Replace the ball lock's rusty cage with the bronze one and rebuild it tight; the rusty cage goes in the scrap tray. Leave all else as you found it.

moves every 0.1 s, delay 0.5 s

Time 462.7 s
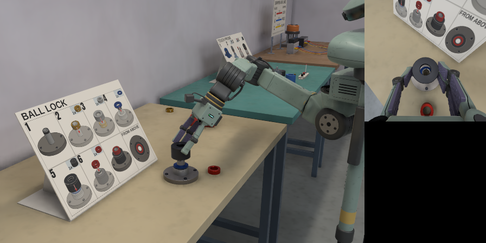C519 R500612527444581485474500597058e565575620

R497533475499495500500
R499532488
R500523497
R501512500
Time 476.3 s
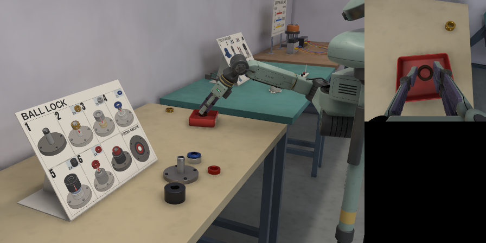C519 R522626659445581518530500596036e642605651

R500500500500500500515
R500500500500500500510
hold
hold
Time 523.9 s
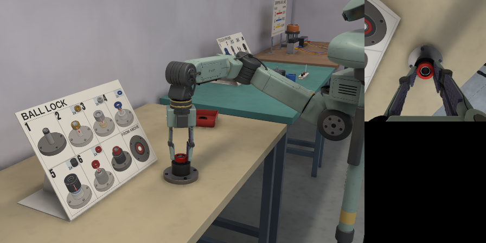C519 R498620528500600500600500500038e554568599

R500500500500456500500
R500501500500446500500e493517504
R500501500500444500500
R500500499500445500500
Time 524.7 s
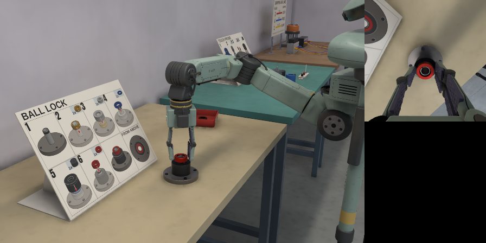C519 R498621528500600500597500525046e553570599

R500501500500444500500
R500500501500445500500
R501500500500445500500e498504499
R500500500500445500500e500499499
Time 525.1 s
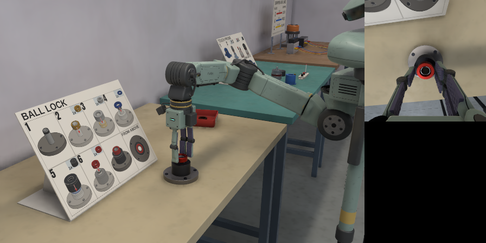C519 R498621528500600500548500587046e551576600

R500500500500444500500
R500500500500444500500
R500500500500444500500e501497500
R500500500500443500500
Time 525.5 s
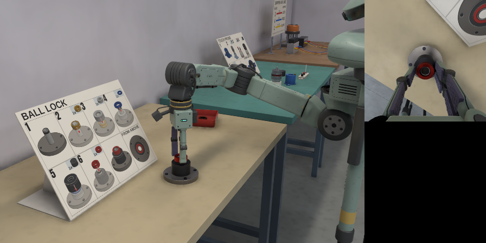C519 R498621528500600500468500595046e550580600

R500500500500444501500
R500501500500444500500e499503500
R500500500500444500500e502494500
R500499500500445500500
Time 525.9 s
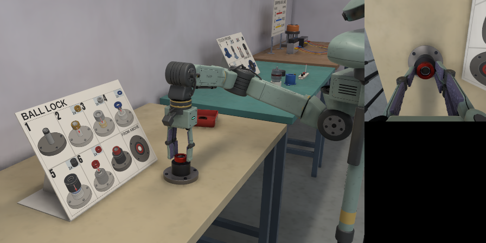C519 R498621528500600500409500542046e549581600

R500500501500445500500
R500501500500445500500e501497500
R500500500500444500500
R500499500500444500500
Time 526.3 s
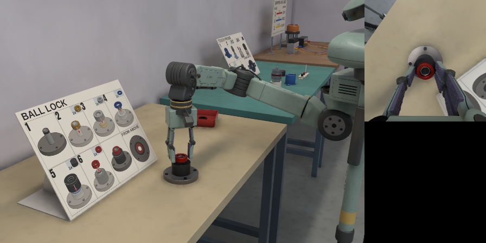C519 R498621528500600500408500461046e549581600

R499500500500443500500
R500501500500444500500
R500500499500447500484
R500500500500467500500
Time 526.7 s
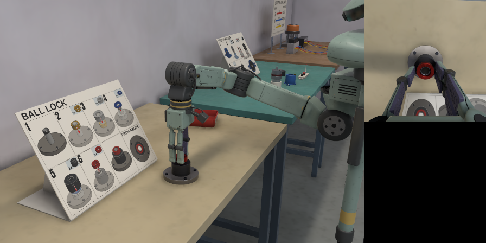C519 R498621528500600500466500406046e549581600

R500500500500485500500
hold
hold
R500500500500523500500
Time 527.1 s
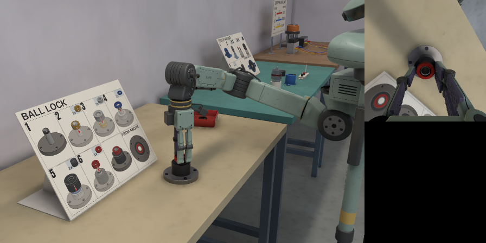C519 R498621528500600500546499411046e548583599

R500500500500546500500
R500500500500556500490
R500500499500556500500
R500500499500557500500
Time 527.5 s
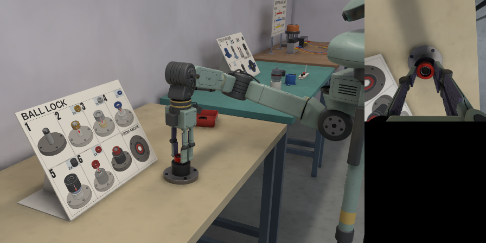C519 R498621528500600500571500430038e548585599

R500500499500557500500
R500500500500556500500
R500500500500557500500
R500500500500557500500
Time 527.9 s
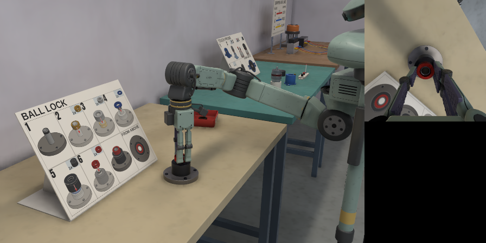C519 R498621528500600500527500404038e549582600

R500500499500557500500e505484498
R500500499500557500500
R500500499500556500500
R500500500500556500500e501497499
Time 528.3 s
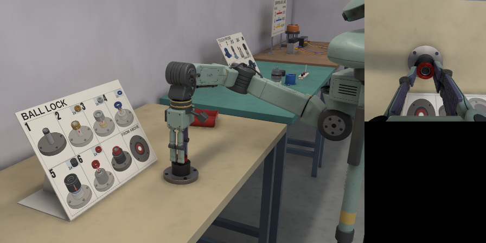C519 R498621528500600500447500415038e550578600

R500500500500557500500
R499500500500556500500e498502499
R500500500500556500500e498504500
R500500500500555500500
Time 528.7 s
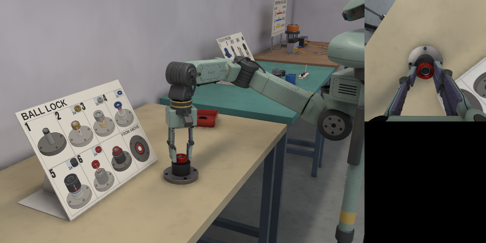C519 R498621528500600500402500483038e553572600

R500500500500556500500e499501499
R500500500500556500500
R500500500500556500500e500499500
R500500500500556500500e499503501
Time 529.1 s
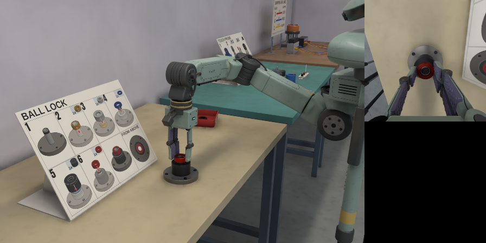C519 R498621528500600500421500561038e553570599

R500500500500557500500
R500500500500557500500e500501500
R500500500500557500500e500503501
R500500500499556500500
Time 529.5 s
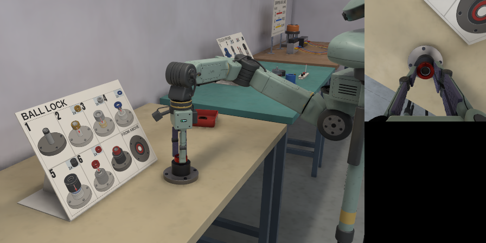C519 R498621528500600500491500600038e553570599

R500500500500556500500e500501501
R500500500500556500500
R501500500500553500514e503495501
R501500500500533500508
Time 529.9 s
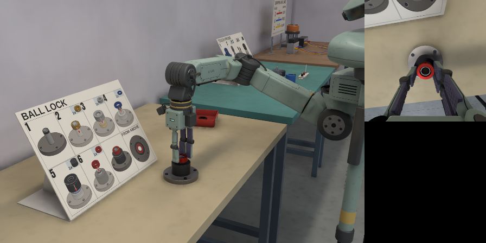C519 R498621528500600500567500574038e553570599

R500500500500513500500
hold
R500500500500496500500
R500500500500477500500
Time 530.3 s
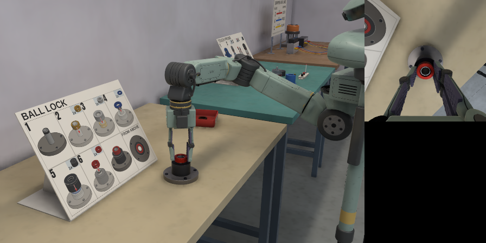C519 R498621528500600500600500500038e553570599

R500500500500457500500
R500501500500446500500
R500500500500444500500
R500500500500444500500
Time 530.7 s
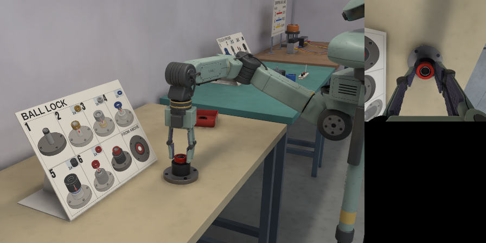C519 R498621528500600500596500471046e554569599

R500500500500443500500
R500501500500443500500e495515501
R500500500500444500500
R500500500500445500500
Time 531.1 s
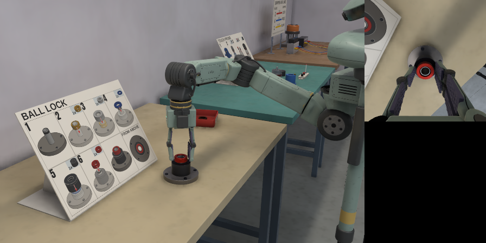C519 R498621528500600500597500523046e552572599

R500500500500445500500
R500500500500444500500e500500500
R500500500500444500500
R500500500500444500500
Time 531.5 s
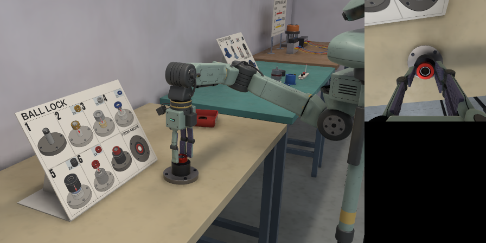C519 R498621528500600500548500588046e550578600

R500500500500443500500e500497499
R500500500500444500500e502493500
R500500500500445500500
R500500500500445500500
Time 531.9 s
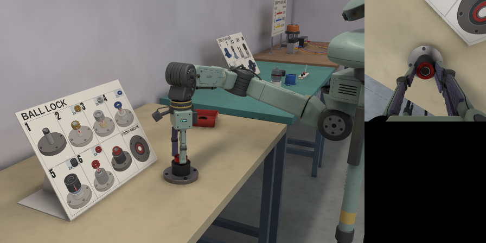C519 R498621528500600500470500595046e549580600

R500500500500444500500e501497500
R500500500500445500500
R500500500500445500500
R500500500500444500500e499503500
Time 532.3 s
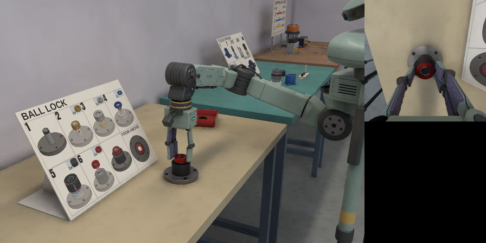C519 R498621528500600500409500541046e550580600

R500500500500443500500e502494500
R500500500500443500500
R500500500500445500500
R500500500500444500500e500499500
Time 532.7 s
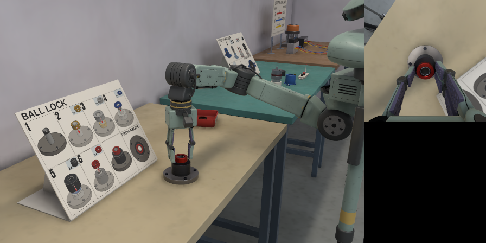C519 R498621528500600500407500463046e549580600

R500500500500444500500e502493500
R500500500500445500500
R500500500500448500484
R500500500500465500500
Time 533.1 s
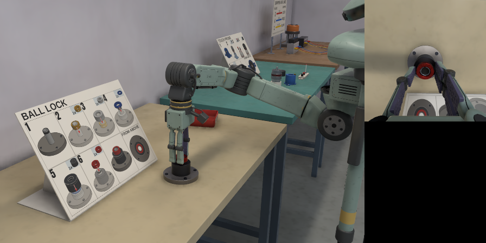C519 R498621528500600500464500407046e549580600

R500500500500485500500
R500500500500496500500
hold
hold
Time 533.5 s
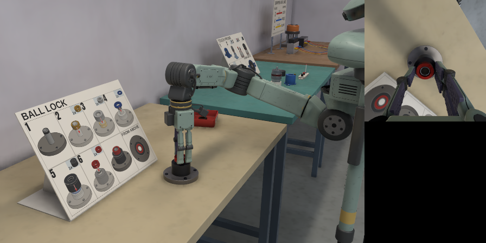C519 R498621528500600500544500410046e549580600

R500500500500523500500
R500500500500546500500
R500500500500555500500
R500500500500555500500
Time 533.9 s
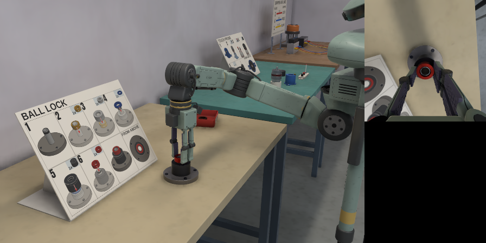C519 R498621528500600500571500429039e549582600

R500500500500557500500
R500500500500556500500
R500500500500556500500
R500500500500556500500
